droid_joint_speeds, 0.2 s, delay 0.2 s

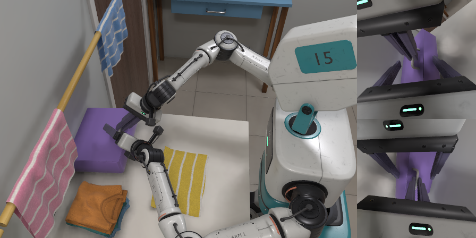R joints 110 18 -105 83 73 -65 -22, 658 -55 129, 64 5 -76, 76 5 65, 8. L joints 83 29 -85 91 53 -33 -18, 658 -37 111, 65 -61 -44, -67 -20 -71, 111. Torso joints 206. Base. Camera 291 681 1054, 14 -66 -74, -98 -20 0

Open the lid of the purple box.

[0.00, -0.08, 0.06, -0.23, 0.19, -0.10, -0.20, 0.95, 0.00, 0.00, 0.00, -0.01, 0.00, 0.00, 0.00, 0.14, 0.000, 0.000, 0.000, 0.00]
